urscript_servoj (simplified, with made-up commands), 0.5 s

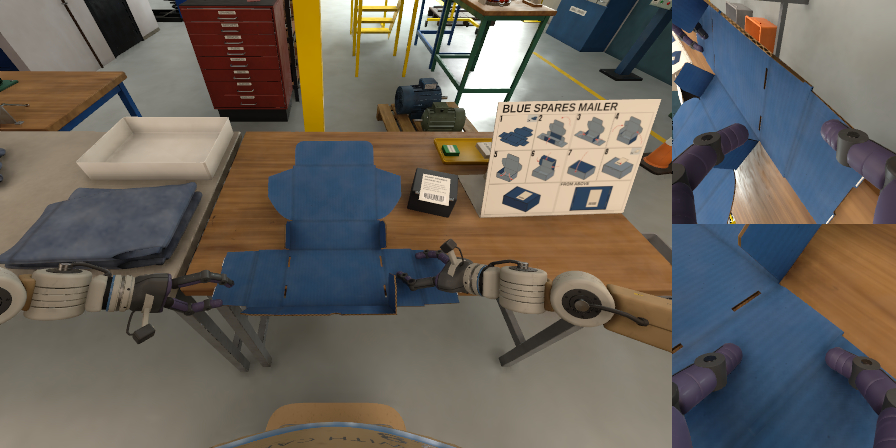R joints 41 54 -76 106 -11 -17 150, 444 -181 16, 58 55 -60, 70 -72 0, 59, tips 0 -38 146, 0 38 147. L joints 37 73 -68 109 -25 17 47, 349 237 59, 28 -78 -56, -22 52 -83, 51, tips 0 35 146, 0 -33 146. Torso joints 520. Base. Head 0 49. Camera 94 1 566, 66 0 -75, 0 -100 0
right: servoj([0.7108, 0.9463, -1.3347, 1.8423, -0.1870, -0.3035, 2.6220])
right: rq_move(135)
right: set_thumb([0.000, -0.038, 0.146])
right: set_index([0.000, 0.038, 0.147])
left: servoj([0.6479, 1.2691, -1.1849, 1.9093, -0.4408, 0.2884, 0.8257])
left: rq_move(151)
left: set_thumb([0.000, 0.035, 0.146])
left: set_index([0.000, -0.033, 0.146])
set_torso([0.520])
set_base([0.000, 0.000, 0.0000])
set_head([0.0006, 0.8505])

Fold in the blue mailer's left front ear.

right: servoj([0.7116, 0.9317, -1.3421, 1.8185, -0.2005, -0.2988, 2.6187])
right: rq_move(120)
right: set_thumb([0.000, -0.041, 0.146])
right: set_index([0.000, 0.042, 0.148])
left: servoj([0.7543, 1.1212, -1.2188, 2.0474, -0.5837, 0.0468, 1.2735])
left: rq_move(150)
left: set_index([0.000, -0.034, 0.146])
set_torso([0.519])
set_base([0.000, 0.000, 0.0002])
